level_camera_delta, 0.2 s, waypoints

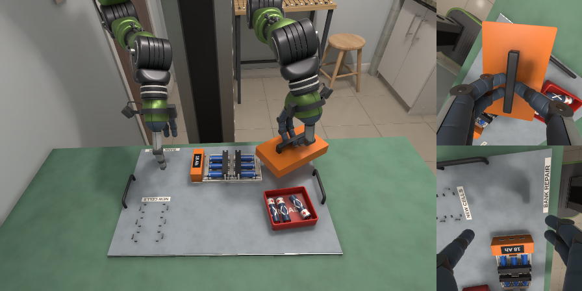R -167 471 487, 0 100 0, 3 0 100, 101, tips 0 -60 145, 12 58 147, -12 58 147. L 159 453 478, -5 99 12, 48 13 -87, 9, tips 0 15 145, 12 -12 146, -12 -12 146. Base. Camera 574, -4 70 72, 100 6 0

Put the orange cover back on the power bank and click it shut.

R500500500500500500501t500499500i500500500m500500501 L423501502501531501491t500487495i500510496m500510496 B500500500
